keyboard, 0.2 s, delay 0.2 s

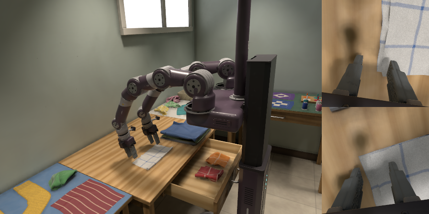R -86 666 1261, 26 96 5, 76 -18 -62, 43. L -215 666 1108, 23 97 1, 75 -17 -64, 41. Base. Camera 1485, -2 32 95, 100 7 0

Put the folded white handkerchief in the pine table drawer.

R> a4 r14 w2 i1 e2 j1 z3 L> a4 r15 w2 i1 e1 j2 z5
